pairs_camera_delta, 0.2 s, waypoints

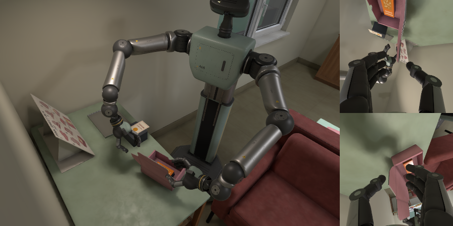R -200 173 1117, 36 81 46, 77 -54 34, 46, tips 0 -34 144, 23 30 147, 0 29 147, -23 30 147. L 14 252 935, -72 -11 68, -55 69 -48, 45, tips 0 32 145, 23 -31 146, 0 -31 146, -23 -31 147. Base. Camera 1824, 7 -75 -65

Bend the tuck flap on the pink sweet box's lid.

R: position x=-6 y=+4 z=-13 rotation rx=-2.8 ry=-5.9 rz=-7.4 thumb thumb_x=+0 thumb_y=+1 thumb_z=+0 index index_x=+0 index_y=+2 index_z=+0 middle middle_x=+0 middle_y=+2 middle_z=+0 ring ring_x=+0 ring_y=+2 ring_z=+0 | L: position x=+0 y=+0 z=+0 rotation rx=+0.1 ry=+0.0 rz=+0.0 grip=+1 thumb thumb_x=+0 thumb_y=+0 thumb_z=+0 index index_x=+0 index_y=+0 index_z=+0 middle middle_x=+0 middle_y=+0 middle_z=+0 ring ring_x=+0 ring_y=+0 ring_z=+0
